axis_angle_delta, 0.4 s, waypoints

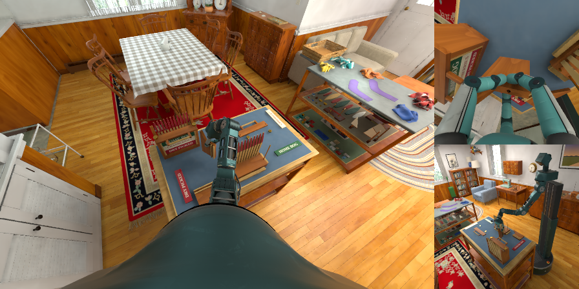R 620 46 1045, 8 26 -96, -86 -46 -20, 10, tips 0 -9 148, 7 4 150, -20 11 152. Base. Camera 103 1 1726, 59 1 -81, 1 -100 0

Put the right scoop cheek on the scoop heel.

position: 2.8 -10.4 11.7; rotation: 0.11 -0.37 -0.92 8.9; gripper: 0.0; thumb: 0.0 0.5 -0.3; index: -1.4 -0.9 -1.0; middle: 2.0 -1.2 -1.1
